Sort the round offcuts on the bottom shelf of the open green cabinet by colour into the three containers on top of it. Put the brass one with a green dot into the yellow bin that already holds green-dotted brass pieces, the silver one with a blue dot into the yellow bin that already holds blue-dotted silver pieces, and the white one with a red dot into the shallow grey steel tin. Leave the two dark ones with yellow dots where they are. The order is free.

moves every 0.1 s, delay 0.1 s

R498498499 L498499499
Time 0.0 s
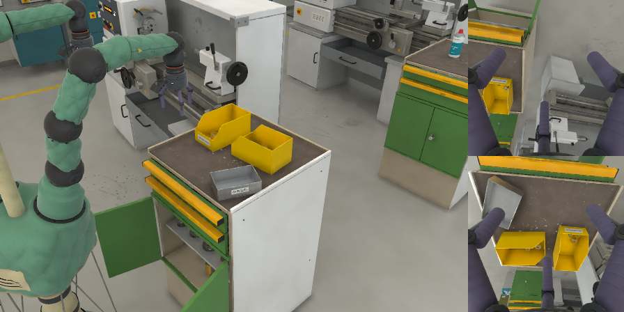C534 R446675591500600500402500520102e397605519 L353659638500600500402500520102e288609579

R494503497502503500500
R486511493506508499500
R479521490510512500500
R475527488513515501500 L498498498
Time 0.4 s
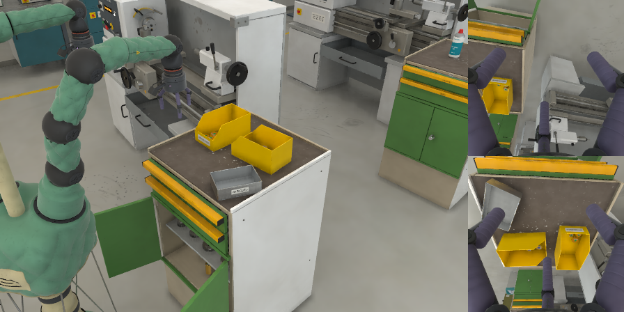C534 R444678590500600504403499525102e396605517 L353660638500600500402500520102e288609579

R476531487514517502500
R478533488515517502500 L499498499
R480536489515517503500
R481538489514517503500
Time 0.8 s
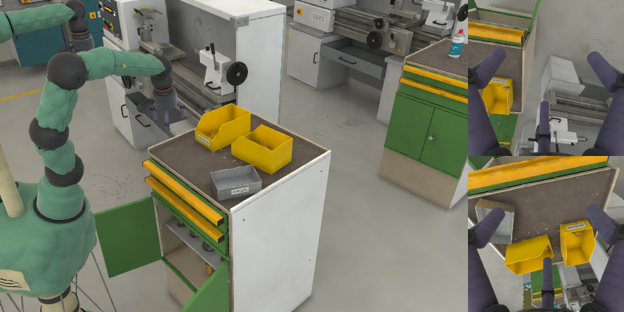C534 R436690586501598521410491543102e388604506 L353659638500600500402500520102e289609579

R483542489513518503500
R484544488512519502500
R486547488510520500500
R487549488508521499500
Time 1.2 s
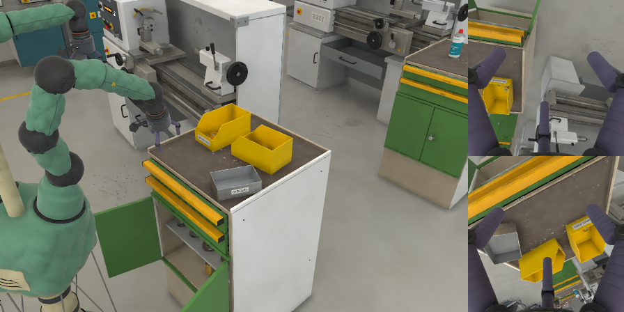C534 R430706583504593536422480560102e381605502 L353659638500600500402500520102e289609580

R489551489507521499500
R491552489507521499500
R493549490506520499500
R494544490505519499500
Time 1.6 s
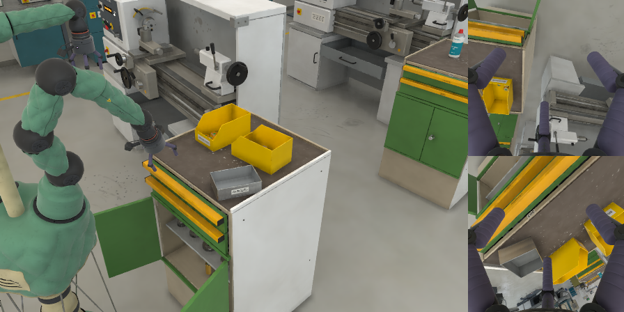C534 R427725579515590541440475576102e381607504 L353659638500600500402500520102e289609580

R495540492505517500500e505520513
R496536492504515500500e492530505
R497532493504513500500e480537500
R498529493503512499500e476540496
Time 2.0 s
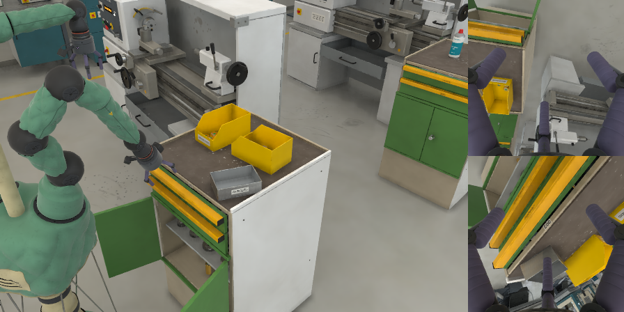C534 R426739577523588543457470585102e383614508 L354659638500600500402500520102e289609580

R499526494503511500500e476538497
R499521495503509500500e482530499
R500516496502507500500
R500512497502505500500
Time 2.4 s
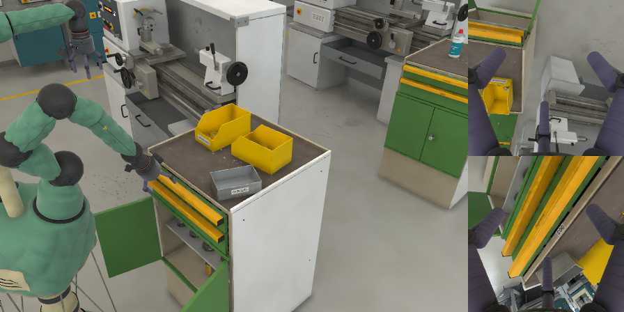C534 R425749575528586543468466589102e375626508 L353659638500600500402500520102e289609580

R499510497501505500500
R499510497501505500500
R499510497501505500500e490518498
R498510498502504500500
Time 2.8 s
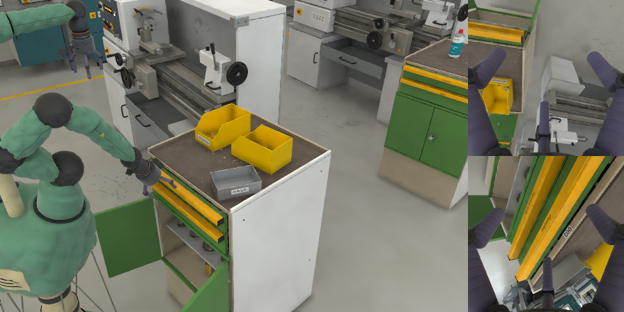C534 R426753575531585542474465590102e371633507 L353659638500600500402500520102e289609580

R498510498502504500500e512501507
R500512496502505500500e515501509
R501513495502505500500e515501510
R500513495503505500500e516503510
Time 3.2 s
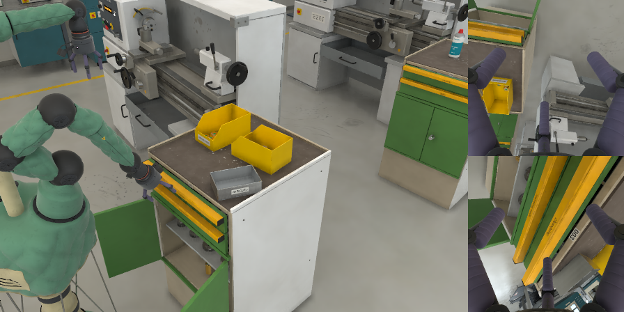C534 R426758574532584543479462590102e373635509 L353659638500600500402500520102e289608580

R499512496504504501500e518503511
R499512497505504501500
R499513498505504501500
R499513498505504501500
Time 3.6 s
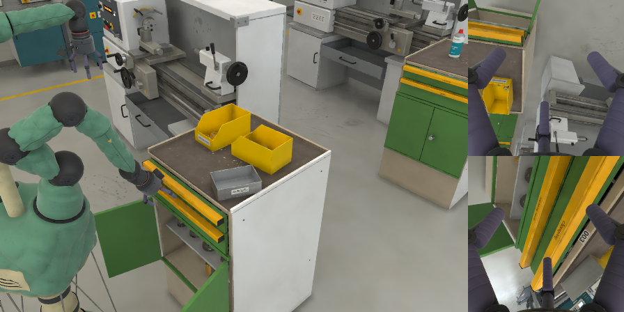C534 R426763574534583545484458589102e379635513 L353659638500600500402500520102e289609580

R499516497506504502500
R500521496511504503500
R500528496515504505500
R499531497519503507500
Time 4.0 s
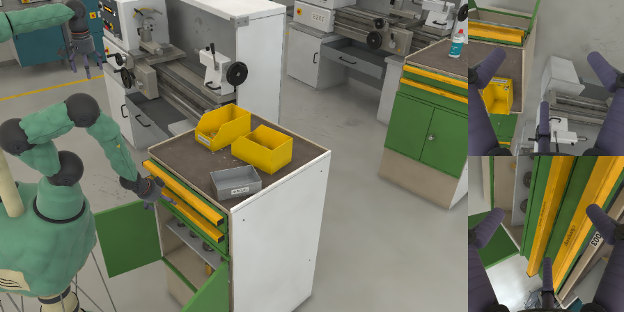C534 R426770573534579551490449585102e387638517 L353659638500600500402500520102e289609580

R498531497520501508500
R498530497521500508500
R498530497521499508500
R497530497521499509500
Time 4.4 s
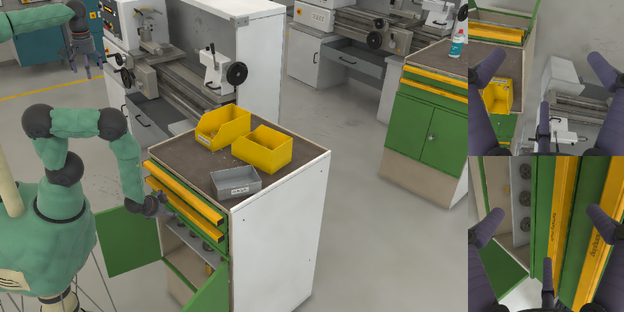C534 R426781572527567569497429571102e404651520 L354659638500600500402500520102e289609579

R498531496520500509500
R498533496518501509500
R498533495515502509500
R498524496510502506500
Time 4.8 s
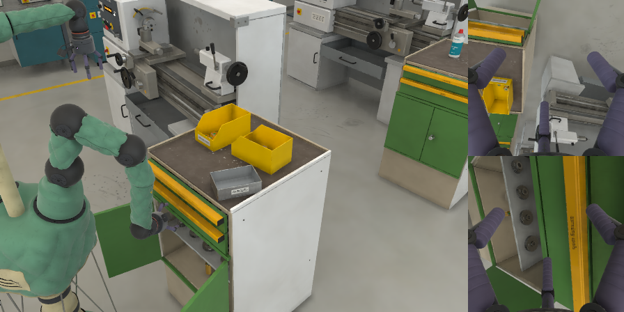C534 R426793571520552583506415552102e417672516 L353659638500600500402500520102e289609579

R498511498505501503500
R499502499
hold
hold
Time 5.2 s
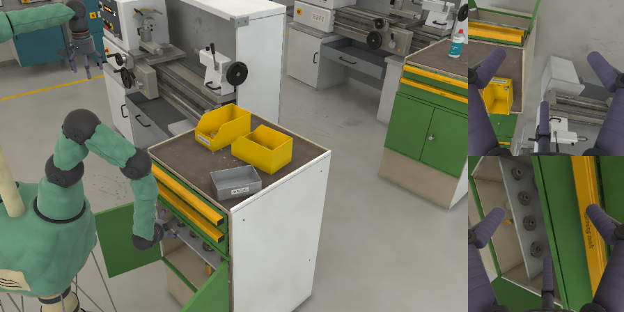C534 R426798571519547586510412546102e420683513 L353659638500600500402500520102e289609579

hold
hold
R499497499
Re495499501
R498497499
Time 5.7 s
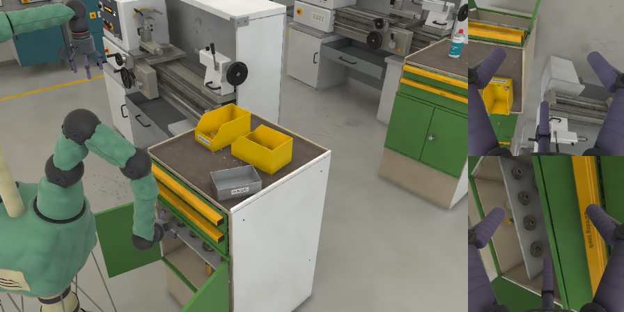C534 R426798571519547586510412546102e420682513 L353659638500600500402500520102e289609579

hold
hold
R500498499
hold
R499499499e501501500 L498499499e501504501
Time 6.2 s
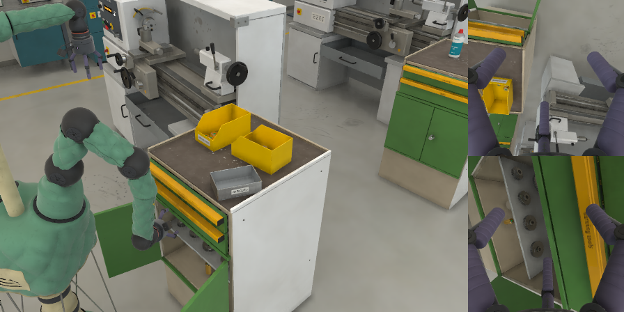C534 R426798570519547586510412546102e418682513 L353659638500600500402500520102e289608580

R499501499 L498502499e501506501
R499505499e501508500 L498506499e501510501
R499509500e501512501 L499510499e501513501
R499515500e501517501 L499514498e502517501
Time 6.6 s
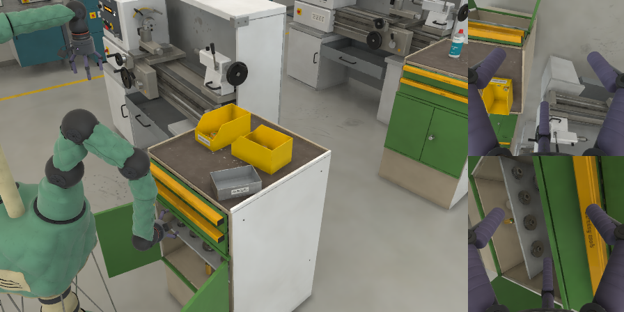C534 R426799570519547586510412546102e419683513 L353660638500600500402500520102e288610580

R498519500e500521501 L499519498e502522501
R499523499e500525500 L498523499e501526500
R499526499e500529500 L498527499e501528501
R499530499e501533500 L498530499e500528501
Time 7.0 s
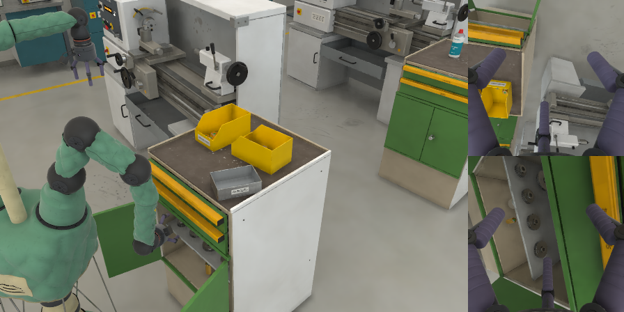C534 R426806571519547586510412546102e419690513 L354668638500600500402500520102e289617580

R499531499e501533500 L498531499e500528501
R499530499e501532500 L499530499e501529501
R499528499e501530501 L498528499e501529501
R499526500e500528501 L498526499e501529501
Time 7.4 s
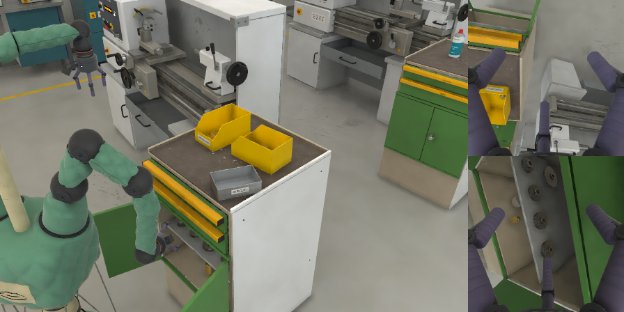C534 R426817570519547586510412546102e419701513 L353679638500600500402500520102e288626580

R499526500e500529501 L498526499e501528501
R499525500e500527501 L498524499e501528501
R499525499e500527500 L499525499e501528501
R499525499e500527500 L499525499e501529501
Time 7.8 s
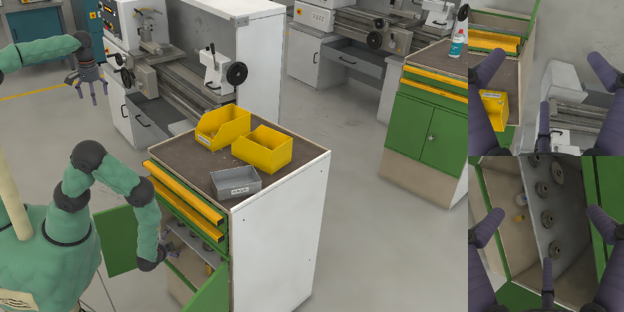C534 R426827571519547586510412546102e419711513 L353689638500600500402500520102e288636580

R499526499e500528500 L499527499e501529501
R499527499e500529500 L498527499e501529501
R499527500e500529500 L498527499e501529501
R499526500e501529501 L498527499e501529501
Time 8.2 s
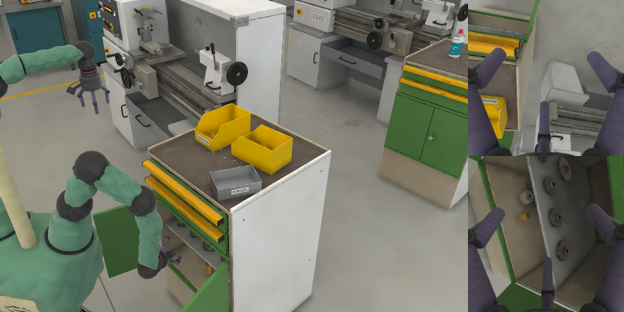C534 R426837570519547586510412546102e419721513 L353698638500600500402500520102e288646580

R499526500e501529501 L499527499e501529501
R500526499e500529500 L499527499e501529501
R500526499e500529500 L499527499e501529501
R499526499e500528500 L498526499e501529500
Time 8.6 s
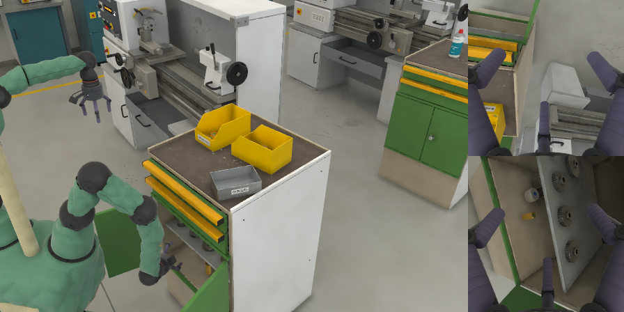C534 R426847570519547586510412546102e419731513 L353709638500600500402500520102e288656580

R499526499e500528500 L498525499e501528500
R499523500e500526501 L498523499e501526501
R499523500e500525501 L499523499e501525501
R499522500e500525501 L499523499e501526501
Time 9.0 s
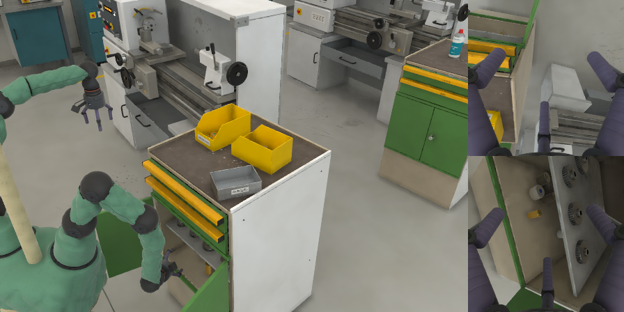C534 R426857570519547586510412546102e419741513 L353718638500600500402500520102e288666580

R499524499e500526500 L499524499e501527501
R500525499e500528500 L499526499e501528501
R500526499e500529500 L499526499e501528501
R500527500e500529500 L499527499e501529501
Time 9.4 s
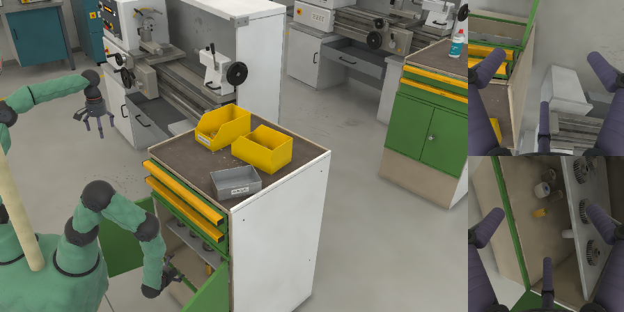C534 R426866570519547586510412546102e419750513 L353727638500600500402500520102e288675580

R499526500e500529500 L498526499e501529500
R499525500e500527500 L498525499e501528500
R499521499e500524500 L498521499e501526500
R499517499e500520500 L499517499e502524501
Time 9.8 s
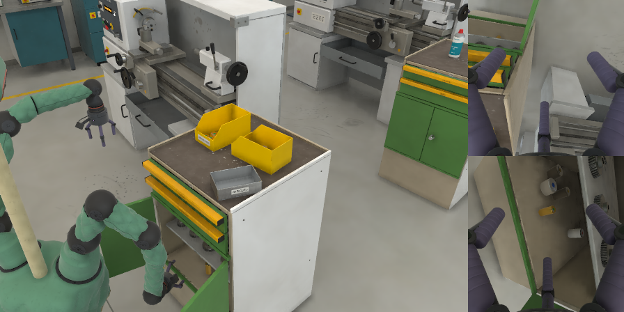C534 R426876570519547586510412546102e419760513 L353737638500600500402500520102e288685580

R499513499e499515500 L499513499e502521501
R499508500 L499509499e502515501
R500504500
hold
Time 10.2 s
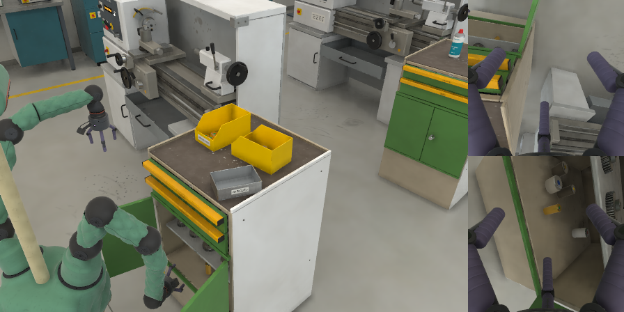C534 R426881570519547586510412546102e419765513 L353743638500600500402500520102e289692580

hold
hold
hold
hold
R508508512500506500492e506512511
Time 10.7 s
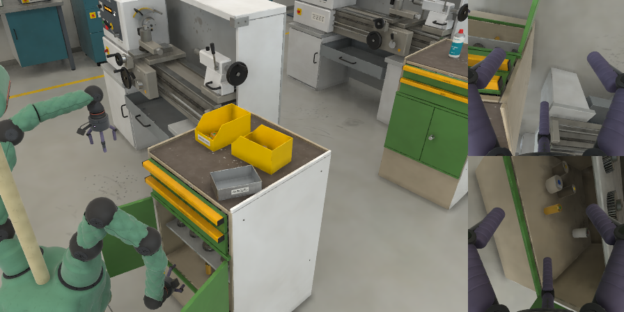C534 R426882570519547586510412546102e419766513 L353743638500600500402500520102e289693579

R517517525500513500482e512521523
R525527538499518500500e519532538
R529531542499521500473e518534546
R530533544499523500500e510537553
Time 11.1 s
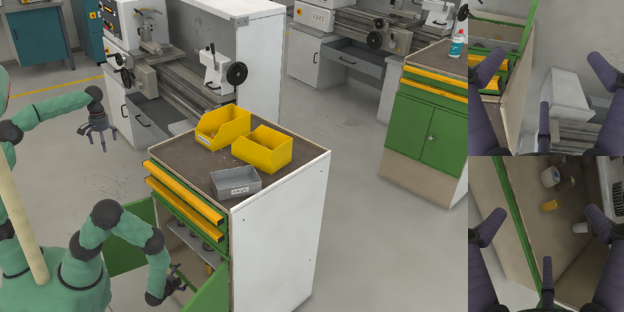C534 R431887578529547583516412544093e422772520 L353743638500600500402500520102e289693580

R530534545499524500489e496535555
R531533546499524500500e488535556
R532533545498523500491
R530529542498521501500 L499499499
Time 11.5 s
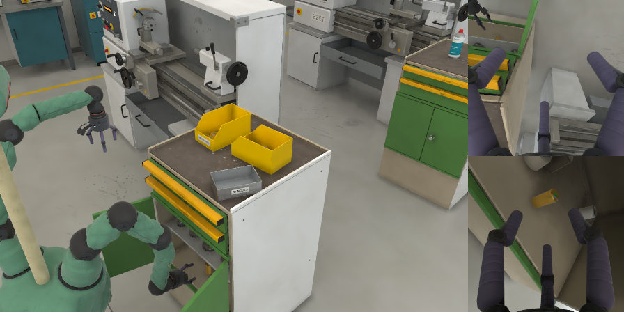C534 R442900594550548572528412539065e423784538 L353743638500600500402500520102e289693579

R526523536498518501500
R516514524499512501500
hold
R502500503
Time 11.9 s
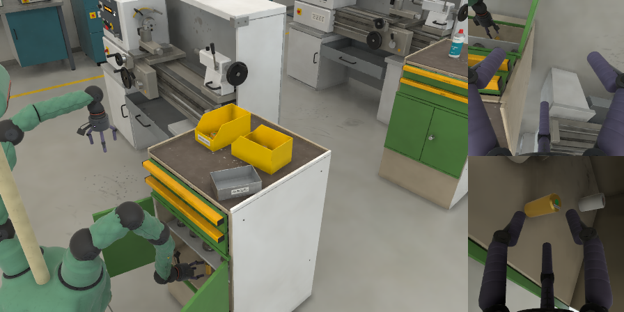C534 R452909607564550558537413534059e419793553 L353743638500600500402500520102e289693579

hold
hold
hold
hold
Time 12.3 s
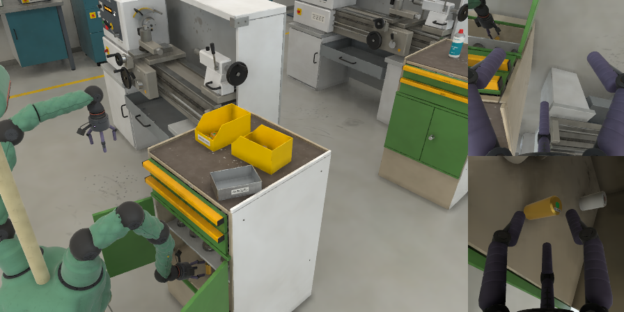C534 R452910608565550557538414533059e418794554 L353743638500600500402500520102e289693579

R508502508
R517505516
R523506521
R522505520
R519503517
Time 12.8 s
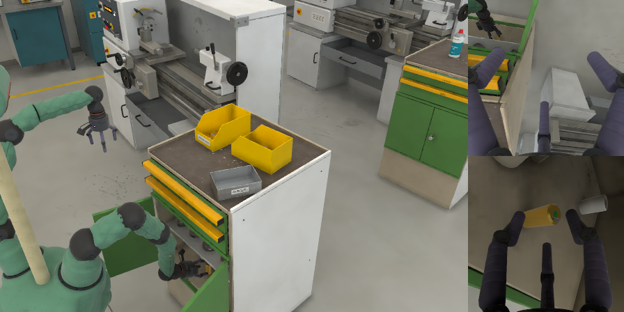C534 R457912612565550557538414533059e419796556 L353743638500600500402500520102e289693579

R516501514
R510500508
hold
hold
